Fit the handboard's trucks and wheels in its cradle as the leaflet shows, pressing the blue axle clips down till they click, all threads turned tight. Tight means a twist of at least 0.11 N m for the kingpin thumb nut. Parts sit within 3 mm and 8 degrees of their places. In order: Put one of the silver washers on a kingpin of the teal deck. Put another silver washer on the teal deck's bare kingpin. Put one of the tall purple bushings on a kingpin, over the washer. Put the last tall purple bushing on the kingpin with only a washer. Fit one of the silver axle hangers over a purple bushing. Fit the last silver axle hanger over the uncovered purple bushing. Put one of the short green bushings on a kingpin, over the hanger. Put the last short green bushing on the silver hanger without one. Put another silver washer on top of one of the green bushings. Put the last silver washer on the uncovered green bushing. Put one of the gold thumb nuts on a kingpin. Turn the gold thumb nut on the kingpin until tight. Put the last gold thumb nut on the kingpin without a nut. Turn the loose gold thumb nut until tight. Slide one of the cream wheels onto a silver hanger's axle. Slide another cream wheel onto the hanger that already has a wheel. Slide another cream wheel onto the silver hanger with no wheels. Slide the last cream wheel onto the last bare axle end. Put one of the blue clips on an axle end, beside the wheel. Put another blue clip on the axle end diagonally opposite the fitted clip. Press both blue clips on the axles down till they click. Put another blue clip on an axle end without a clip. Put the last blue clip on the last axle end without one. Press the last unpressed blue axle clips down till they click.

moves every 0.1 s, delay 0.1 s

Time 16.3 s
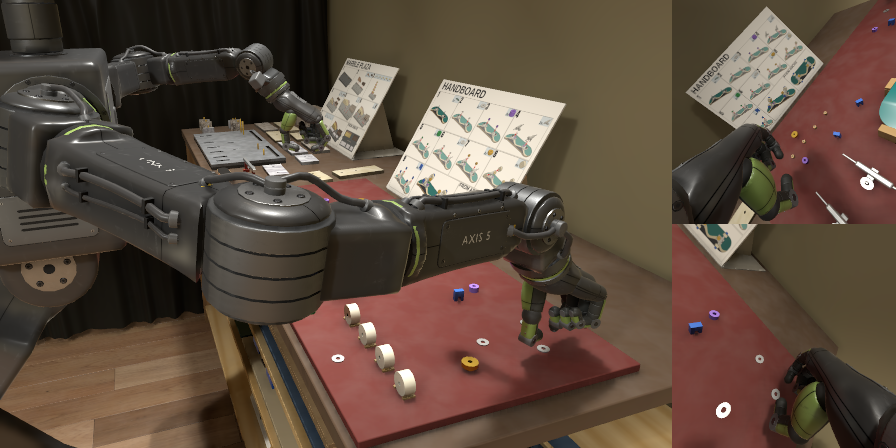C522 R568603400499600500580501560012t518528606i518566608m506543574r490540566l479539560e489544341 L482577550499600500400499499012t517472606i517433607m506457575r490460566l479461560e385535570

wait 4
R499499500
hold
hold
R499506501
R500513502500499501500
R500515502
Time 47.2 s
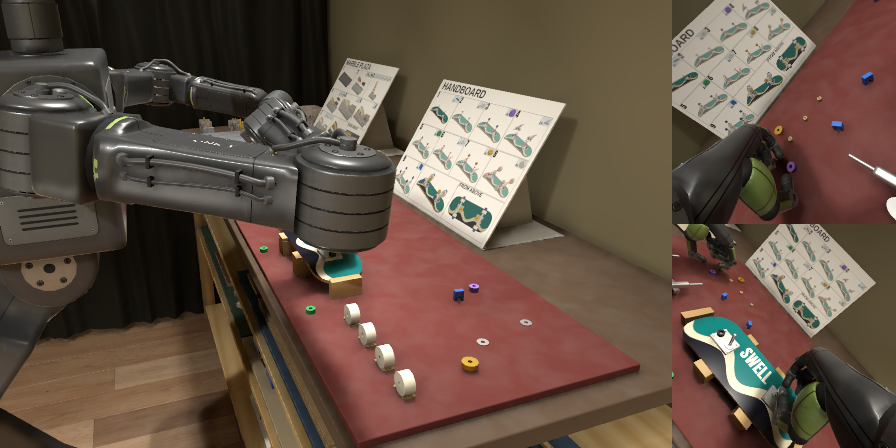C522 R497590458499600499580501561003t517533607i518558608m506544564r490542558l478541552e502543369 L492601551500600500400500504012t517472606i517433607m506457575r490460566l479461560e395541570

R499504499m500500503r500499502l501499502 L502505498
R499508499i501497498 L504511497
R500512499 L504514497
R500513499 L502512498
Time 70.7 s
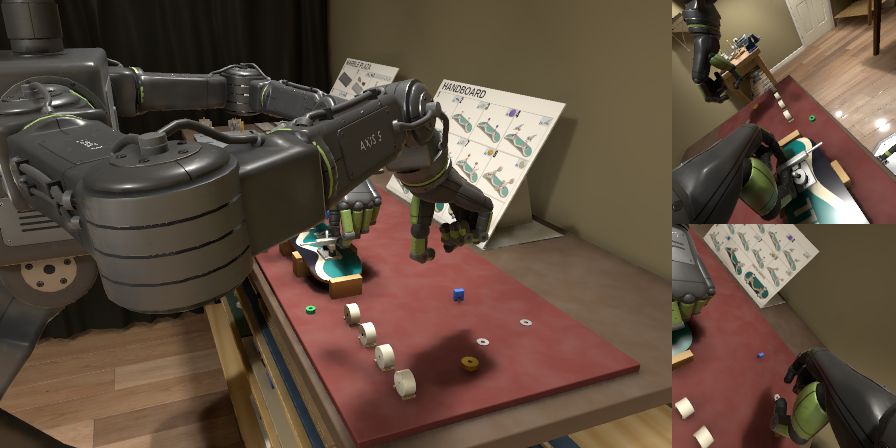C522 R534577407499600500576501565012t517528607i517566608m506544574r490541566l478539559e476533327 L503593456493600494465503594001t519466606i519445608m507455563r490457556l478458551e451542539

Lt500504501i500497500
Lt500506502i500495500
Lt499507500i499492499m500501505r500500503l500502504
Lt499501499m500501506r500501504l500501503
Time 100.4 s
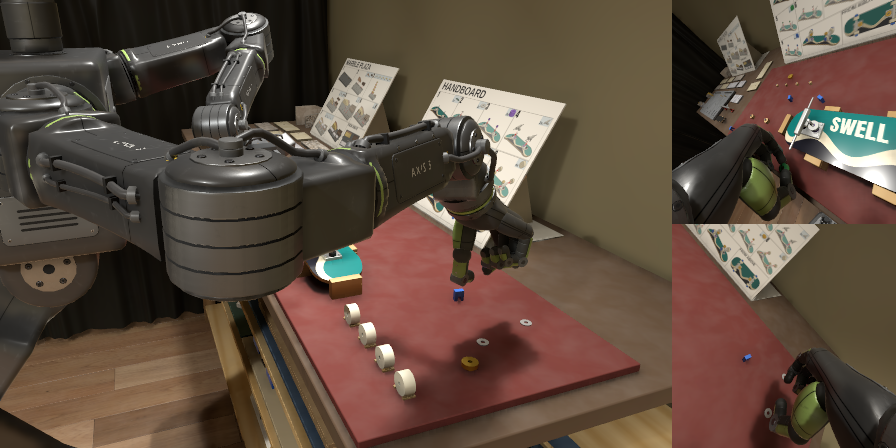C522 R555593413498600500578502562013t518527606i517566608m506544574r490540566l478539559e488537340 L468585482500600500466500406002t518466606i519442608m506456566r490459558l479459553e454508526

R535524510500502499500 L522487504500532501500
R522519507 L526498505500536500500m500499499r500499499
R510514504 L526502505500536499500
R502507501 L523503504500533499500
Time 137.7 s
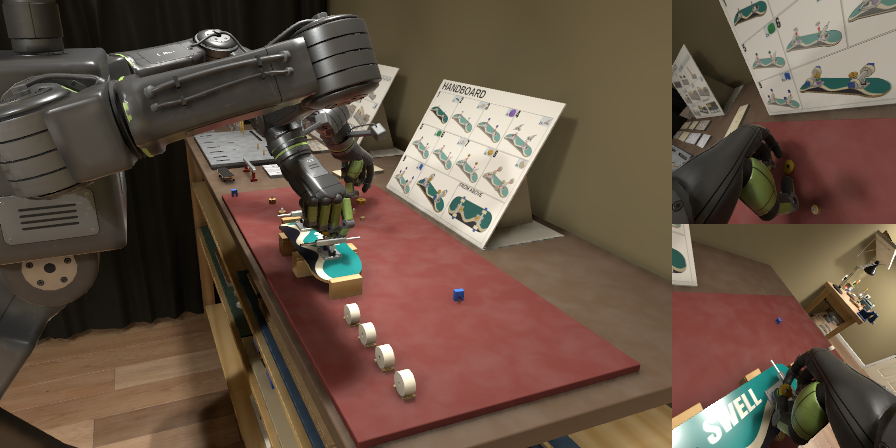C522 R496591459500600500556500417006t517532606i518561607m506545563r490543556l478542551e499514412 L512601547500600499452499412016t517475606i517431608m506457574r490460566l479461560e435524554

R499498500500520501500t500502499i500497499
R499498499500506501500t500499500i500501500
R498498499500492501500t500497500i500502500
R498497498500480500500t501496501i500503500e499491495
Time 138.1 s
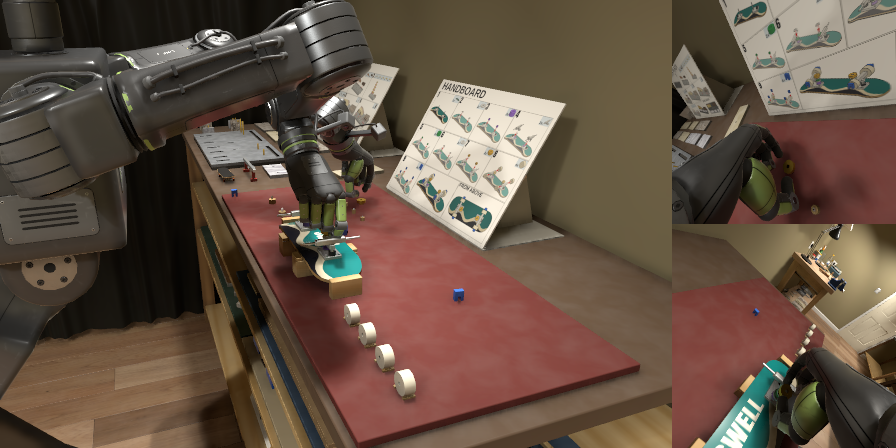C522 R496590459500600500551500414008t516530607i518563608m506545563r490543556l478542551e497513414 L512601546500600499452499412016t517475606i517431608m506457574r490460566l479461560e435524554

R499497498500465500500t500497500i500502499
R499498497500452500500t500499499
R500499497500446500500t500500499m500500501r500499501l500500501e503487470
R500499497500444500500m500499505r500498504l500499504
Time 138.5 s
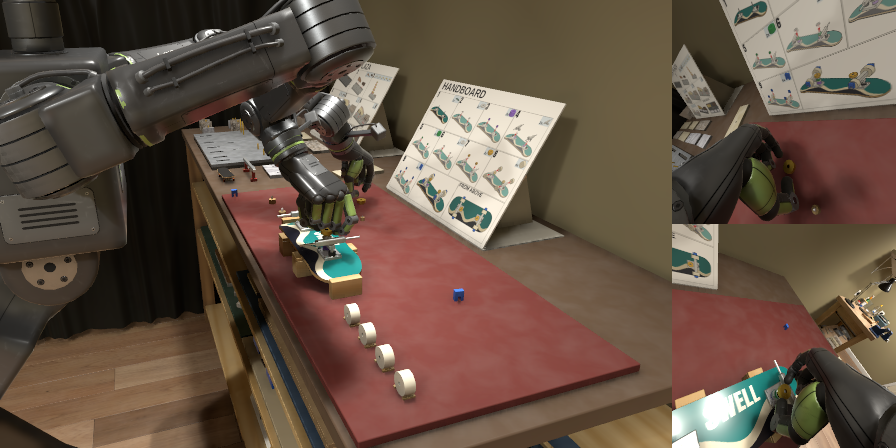C522 R496590459500600500596500472012t517528606i518565607m506545564r490542556l478542551e498507405 L512601547500600499452499412016t517475606i517431608m506457574r490460566l479461560e435524554

R500499498500444501500m500500506l501497504e503492455
R500499499500444501500m500500506r500499507l500499504
R500499499501444500500m500500505r500499505l500500502e500500443
R501499499501443500500t501500500m500499505r500500504l500500502
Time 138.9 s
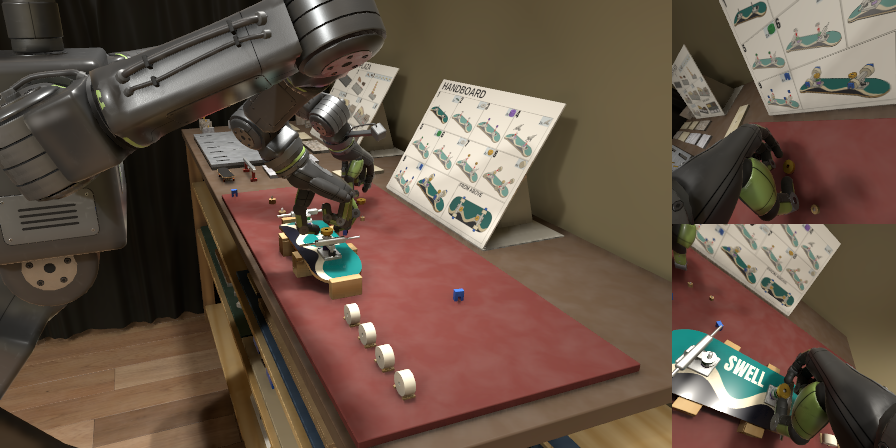C522 R497590459499600499590501544012t517528606i518565607m506545570r490540563l478540556e499505384 L512601546500600499452499412016t517475606i517431608m506457574r490460566l479461560e435524554

R501499499501448500500r500500502e493499454
R501499499501453501500r500500502l501500502
R500499499501459501500
R500499500501469501500l500500502e492482500
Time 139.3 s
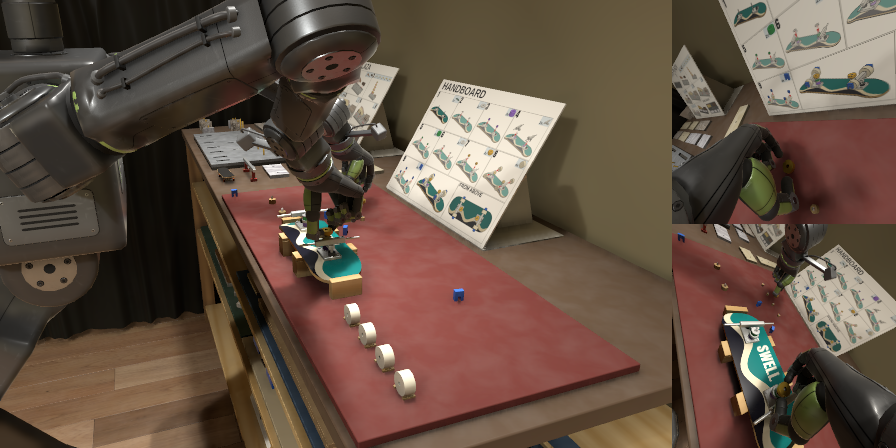C522 R497590458499600499539501592012t518528606i518566607m506544574r490540565l479540558e496503370 L512601546500600499452499412016t517475606i517431608m506457574r490460566l479461560e435524554

R500499500501479501500i500500501
R501498500501483500500e494483511
R501498500501484499500l501499501e500501502
R501499501500483499500e508522489
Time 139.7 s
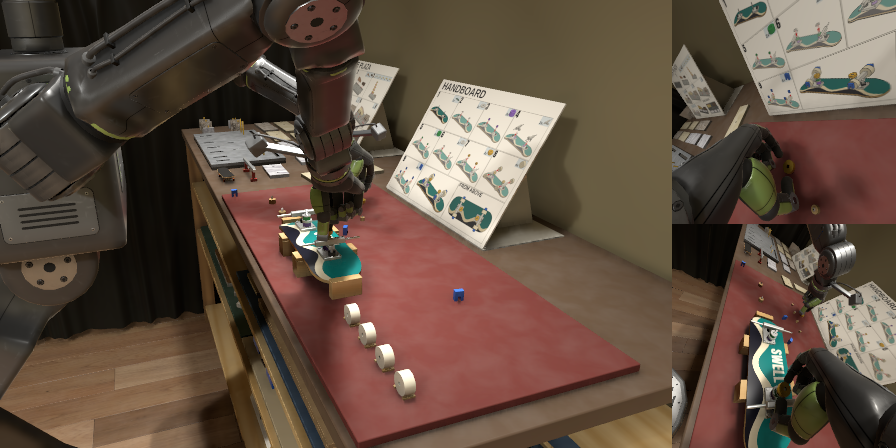C522 R497590459499600500512500599012t518528606i518566608m506544574r490540566l478539559e494497373 L512601547500600499452499412016t517475606i517431608m506457574r490460566l479461560e435524554

R499500500500482500500
R499499499500477500500e514553478
R499499500500469500500e515565483
R499500499500464500500e513564496
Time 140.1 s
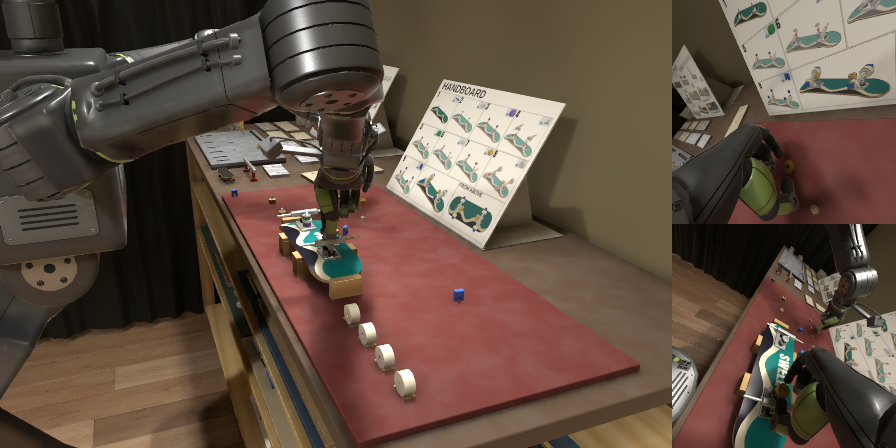C522 R497590459499600499477501597012t518528606i518566608m506544574r490540566l479539560e500518365 L512601546500600499452499412016t517475606i517431608m506457574r490460566l479461560e435524554

R499499500500458500500e511550513
R500499500500450500500
R498499501501445500500i500500499
R498499501501443500500t500501500i500499499e509511550
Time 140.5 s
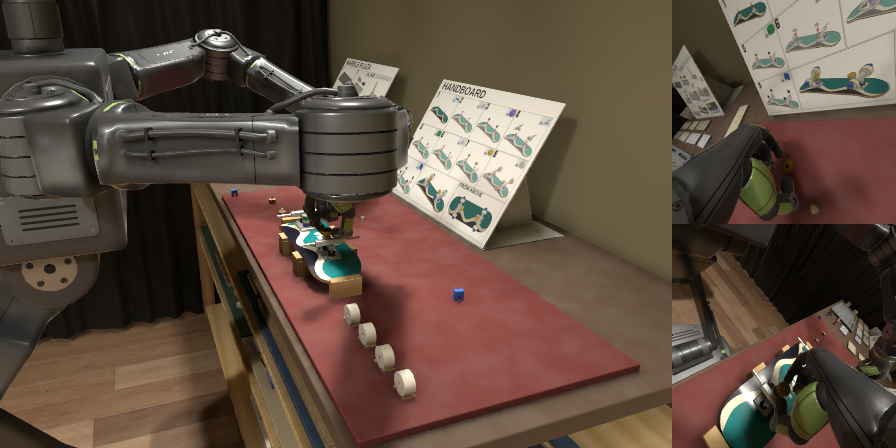C522 R497590459499600499419500559012t518528606i518566608m506544574r490540566l479539560e504534375 L512601546500600499452499412016t517475606i517431608m506457574r490460566l479461560e435524554

R498499500500450500500t500505500
R498499500500462500500
R499500499499477500500
R500499499499490499500
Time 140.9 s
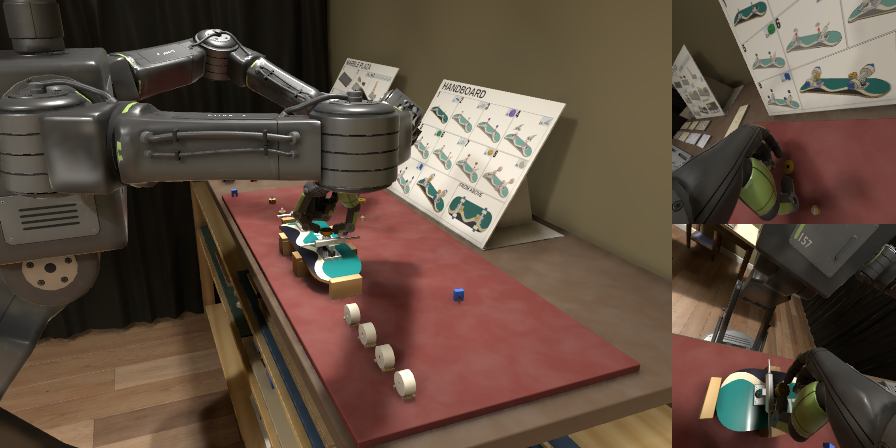C522 R497590459498600500400498506007t518532606i518566608m506544574r490540566l479539560e505536390 L512601547500600499452499412016t517475606i517431608m506457574r490460566l479461560e435524554

R499499499t500498500i500498500
Rt500501499i501496499m500500498r500500498l500501498
Rt500504497i501493497m500500497r500500497l501500497
R500499499500508500500m500500497l501500497e501496495
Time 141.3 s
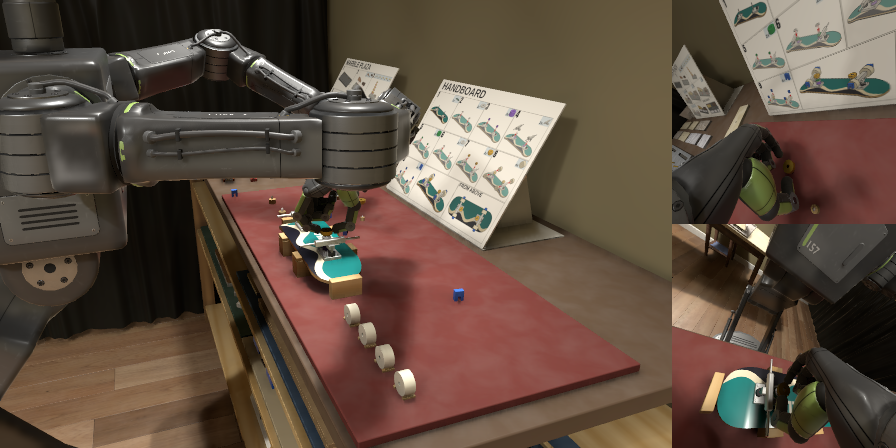C522 R496590459499600499400499505006t518532605i518563607m506544571r490540564l479539557e505535391 L512601546500600499452499412016t517475606i517431608m506457574r490460566l479461560e435524554

R500500498500519500500i501494498m500500497r500500497l501500497
R500500498500533500500t501505499m500500497r500500497
R500500497500546500500m500500497l500500498e497499458
R500500497500554500500t502506498m500500497r500500497l500500498
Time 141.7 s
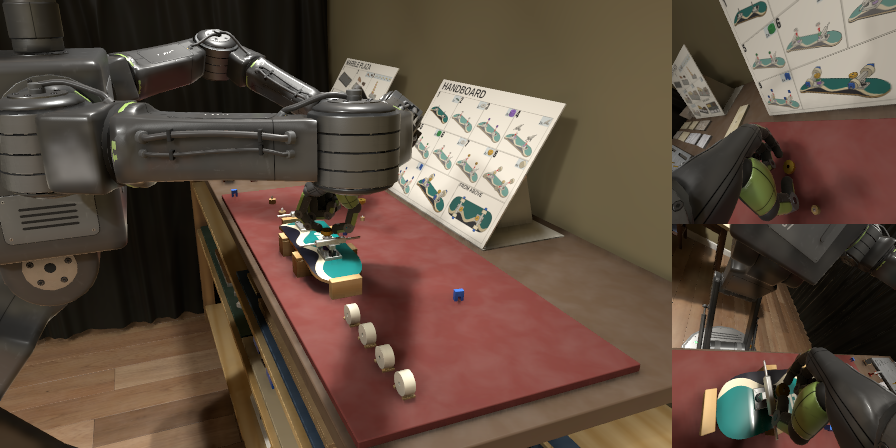C522 R497590459499600499417500556006t517532606i518563607m506544568r490540561l479539554e504534379 L512601546500600499452499412016t517475606i517431608m506457574r490460566l479461560e435524554

R500500497500555500500t502507498i501494498m500500497l500500498e491487457
R499500498500550500500m500500497r500501497l500501498
R499500498501543500500e491476476
R499500498501537500500m500501498l500501499
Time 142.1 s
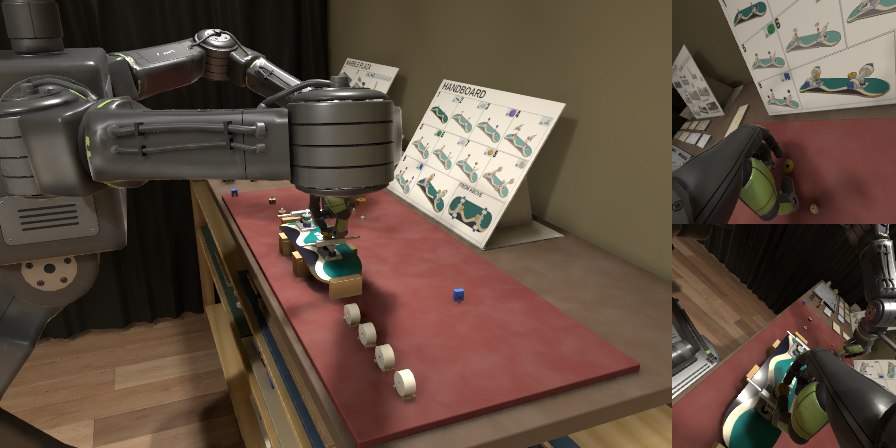C522 R497590459499600499473500596005t517533606i518563607m506544564r490541558l479540552e501527364 L512601546500600499452499412016t517475606i517431608m506457574r490460566l479461560e435524554

R499500498500534500500m500501498r500501499l500501499
R498501499500533500500
R498501499500531500500e498495498
R498501499499530500500r499501499l500501499e502514498
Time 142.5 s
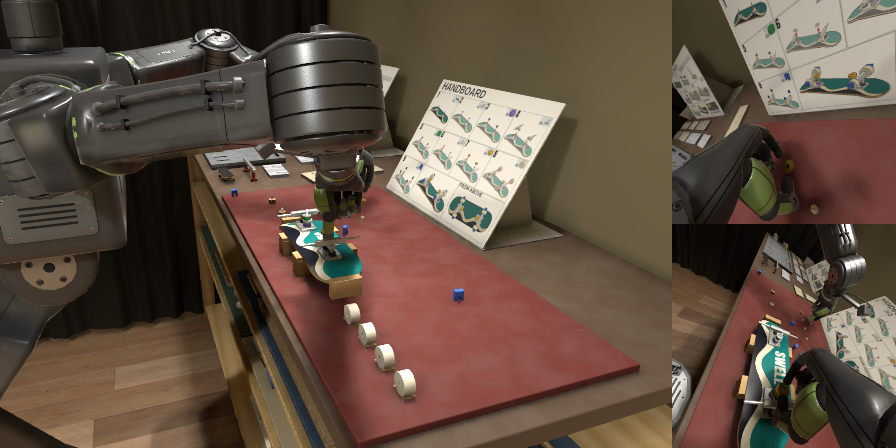C522 R497590458499600500514500599006t517532606i518562607m506545563r490542557l478541551e499519362 L512601546500600499452499412016t517475606i517431608m506457574r490460566l479461560e435524554

R498501499499533500500
R498501499500538500500
R498501499500542499500
R498501500499547500500
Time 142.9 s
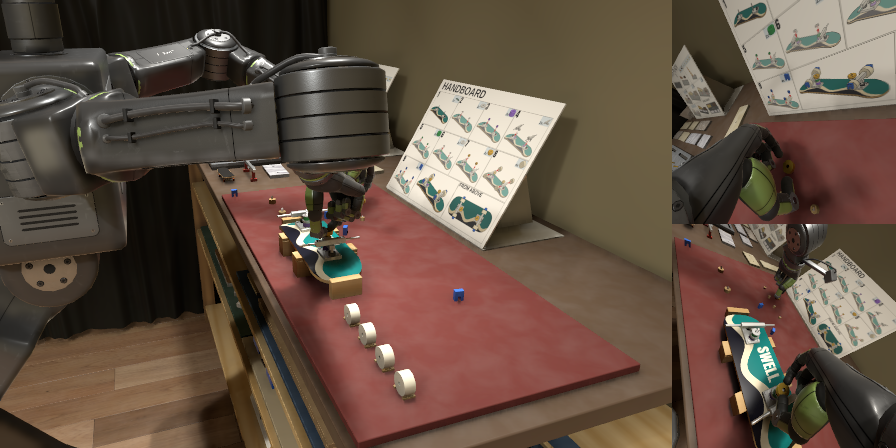C522 R497590458499600500570501572006t517532606i518562607m506545563r490542556l478542551e501524366 L512601546500600499452499412016t517475606i517431608m506457574r490460566l479461560e435524554

R498501500499553500500e512504550
R498501501499556500500
R498501501499558499500e506504562
R498501501498558500500e499490562
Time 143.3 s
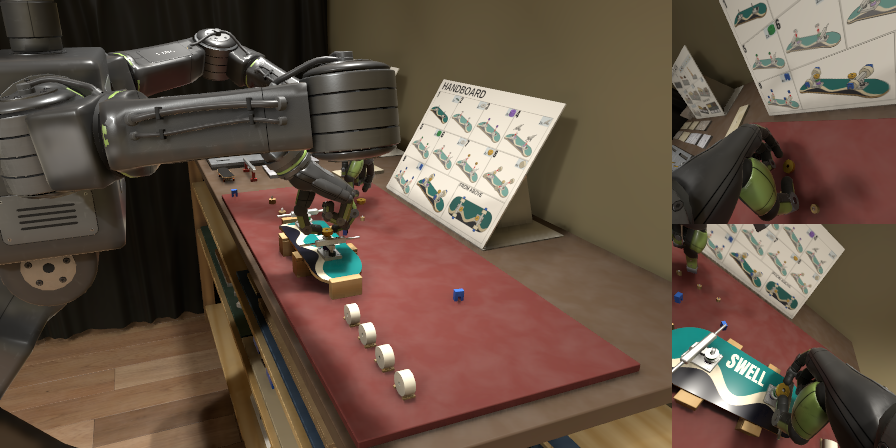C522 R496590458499600501600501498006t517532606i518562607m506545563r490542556l478542551e504526388 L512601546500600499452499412016t517475606i517431608m506457574r490460566l479461560e435524554

R498501501498558500500e492478560
R499501501498557500500e489478550
R499501500498556500500e485475544
R499500501499547500500e486478533
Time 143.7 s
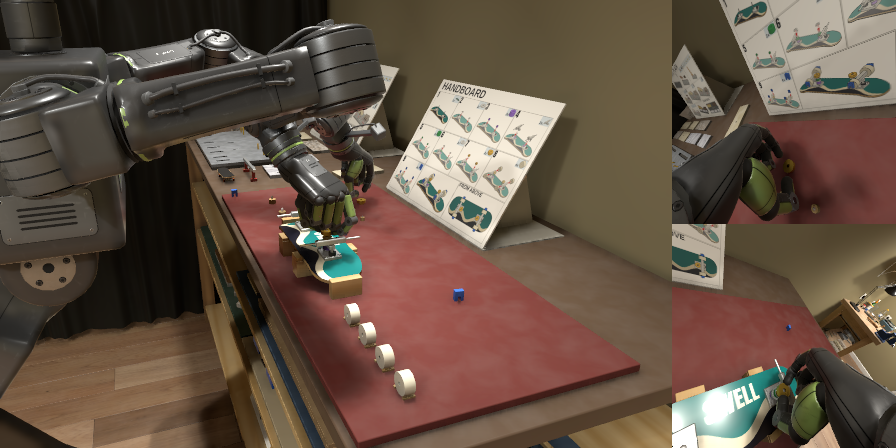C522 R496590458500600500567500426006t516532606i518562607m506545563r490542556l478542551e500516409 L512601547500600499452499412016t517475606i517431608m506457574r490460566l479461560e435524554

R500500501499537500500t502506498i500495498r500501500e489486523
R500500500500520500500t501502499i500498499
Rt500499500i500501500r500499500
R500499499500492501500t500497500i500503500r500499500
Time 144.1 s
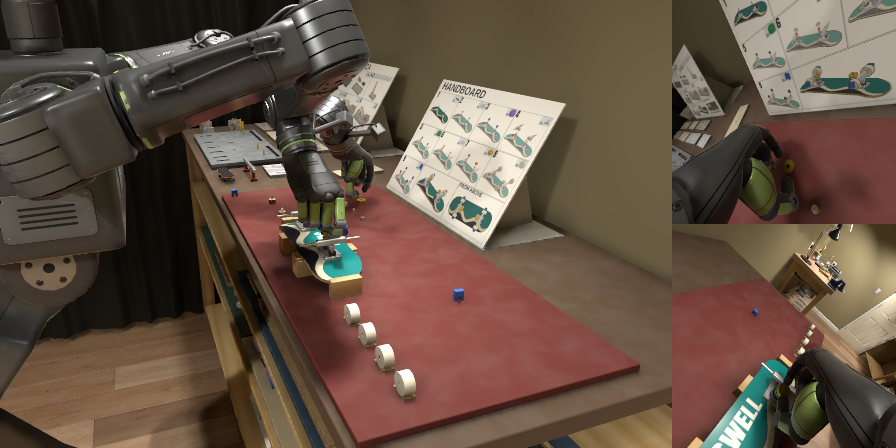C522 R496590459500600500548500412007t516532606i518563607m506545563r490542556l478542551e497512414 L512601547500600499452499412016t517475606i517431608m506457574r490460566l479461560e435524554

R499499499500480501500
R499499498500465501500i500501500e500489489
R499499498500451500500t501499500m500499504r500499502l500499501
R499498498500445500500m500499507r500497503l501498505
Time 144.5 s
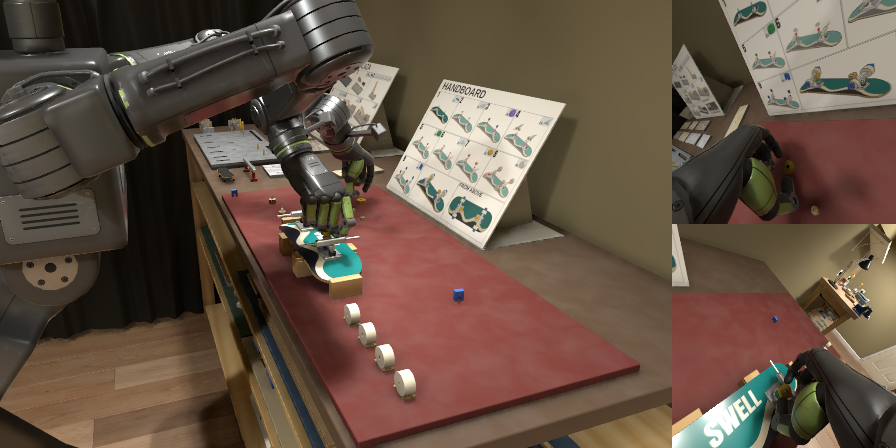C522 R496590459500600500583500444010t516529606i518565608m506545564r490541557l478542551e498508409 L512601547500600499452499412016t517475606i517431608m506457574r490460566l479461560e435524554

R500498498500445500500r500499506e504489462
R501499498500445500500m500500506r500500504l500499503
R500499498500444500500m500500504r500500503l500500502e502495448
R500499498501443500500t500499501m500500504r500500502l500500502
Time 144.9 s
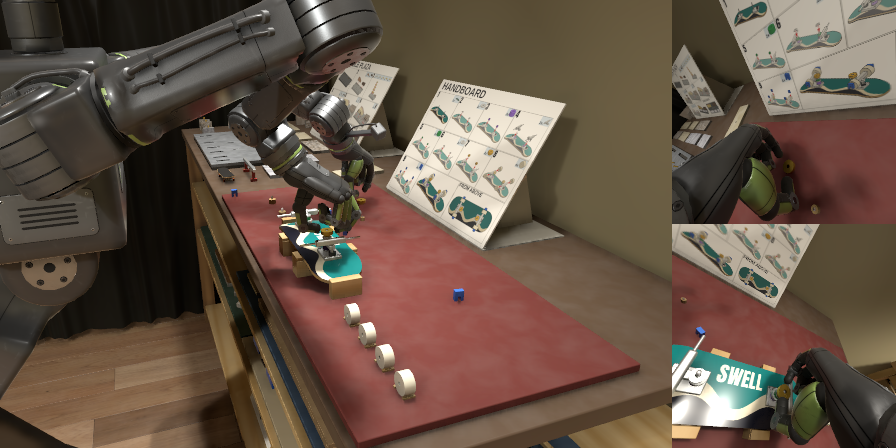C522 R497590459499600499597501524010t517529606i518565607m506544572r490540562l478540556e499505390 L512601546500600499452499412016t517475606i517431608m506457574r490460566l479461560e435524554

R500499499501444500500r500500502e496500445
R501499499501448500500r500500502l500500502
R501499499501454501500r500500502
R500499500501460501500i499500500r500500502e491486487
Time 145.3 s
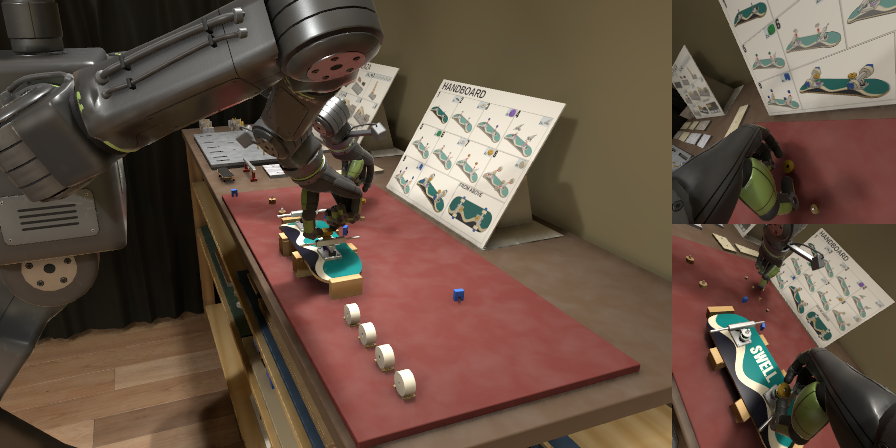C522 R497590458499600499552501585011t517528607i518565608m506544574r490540565l478540558e497504372 L512601546500600499452499412016t517475606i517431608m506457574r490460566l479461560e435524554

R501498501501471500500l501500501
R501498500501479500500
R500499499500483501500e493482513
R501499500500485500500l500499501e498494507
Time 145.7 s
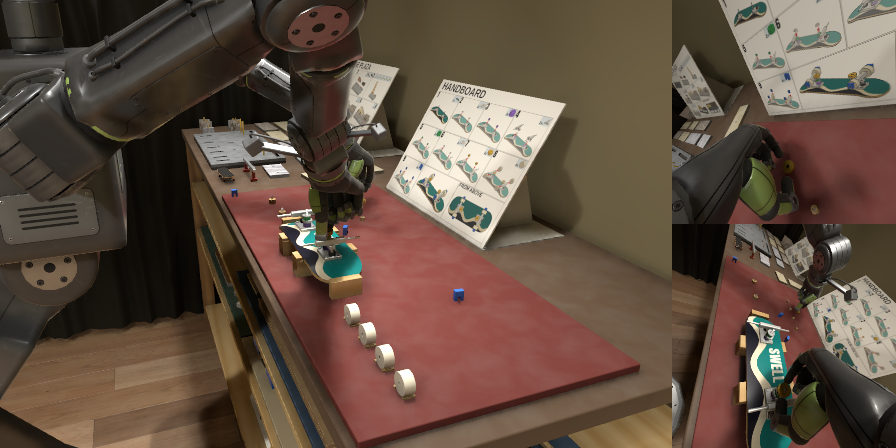C522 R497590458499600499518501598011t517528607i517566608m506544574r490540566l479540559e493495374 L512601546500600499452499412016t517475606i517431608m506457574r490460566l479461560e435524554

R501499501500485499500
R499500500501484500500e512534480
R498500499500481500500e515549475
R499499499500473500500e515560477
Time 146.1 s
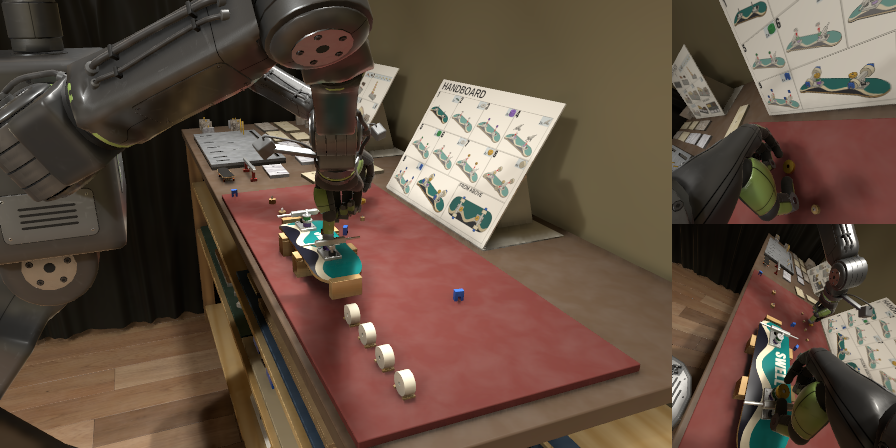C522 R497590459499600499494501600011t517528607i517566608m506544574r490540566l478539560e497507368 L512601546500600499452499412016t517475606i517431608m506457574r490460566l479461560e435524554

R499498500500467500500e514564489
R499499500500462500500e512559503
R500500500500454500500
R499500501501447500500
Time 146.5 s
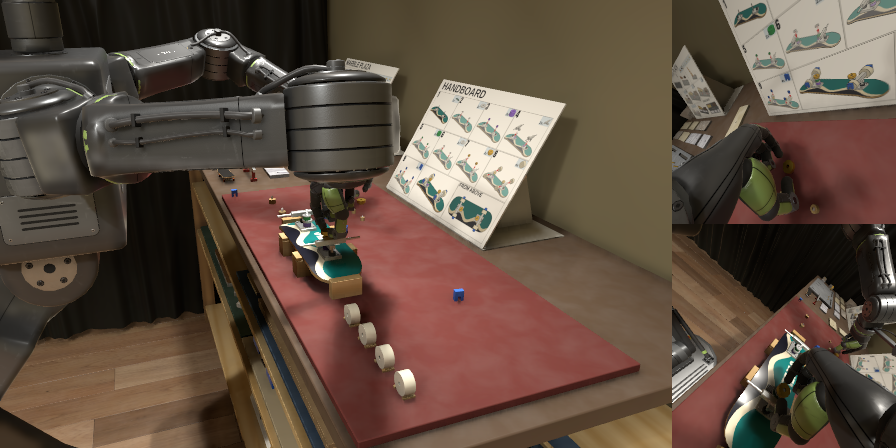C522 R497590459499600499441501581011t517528607i517566608m506544574r490540566l478539560e502530369 L512601546500600499452499412016t517475606i517431608m506457574r490460566l479461560e435524554

R498499501501444500500
R498499500500446500500t501505500e507508550
R498499500500455500500
R498499500500469500500
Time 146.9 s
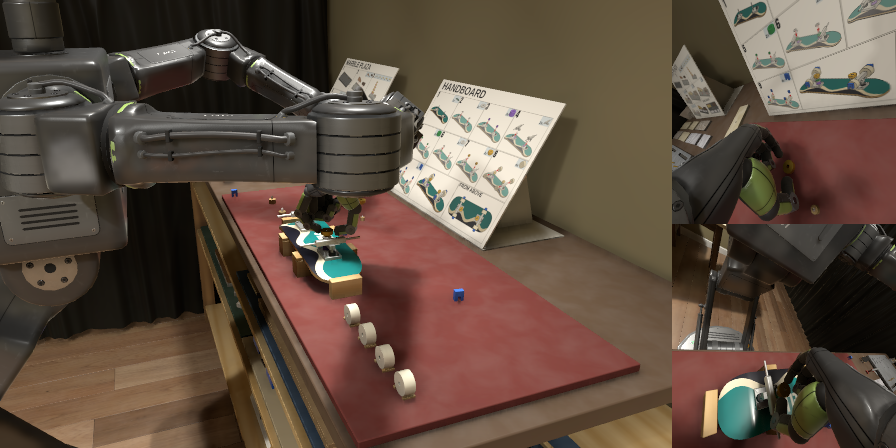C522 R497590459498600500402498519008t518531607i517566608m506544574r490540566l478539560e505535387 L512601547500600499452499412016t517475606i517431608m506457574r490460566l479461560e435524554

R499499499499483499500t500502500
Rt499499499i500498499
Rt500501498i501496498m500500498r500501498l500501498
Rt500502498i501495498m500500497r500500497l501500497
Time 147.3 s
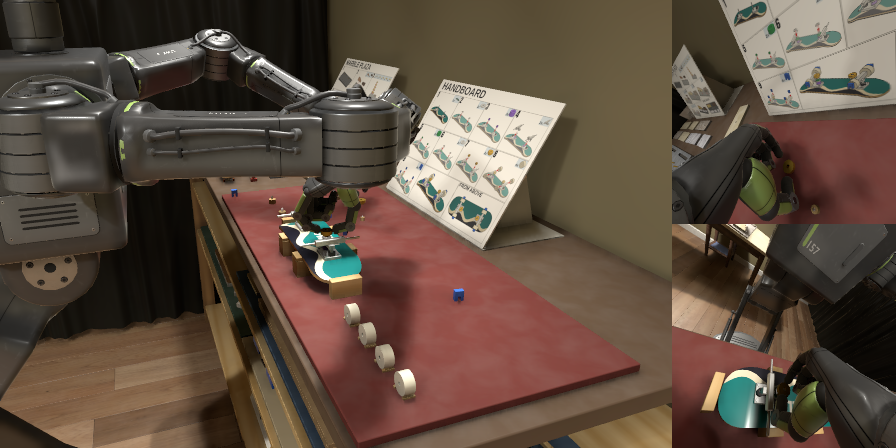C522 R497590459499600499400499504007t518532606i518564607m506544573r490540565l478539559e505535391 L512601546500600499452499412016t517475606i517431608m506457574r490460566l479461560e435524554

R500499499500503500500t500503498i501495498m500500497r500500497l501501497
R500500499500513500500t500502499i500497499m500500497r500500497l501501497e500498488
R500500498500526500500m500500497r500500497
R500500498500540499500i500497500m500500497r500500497l500500498
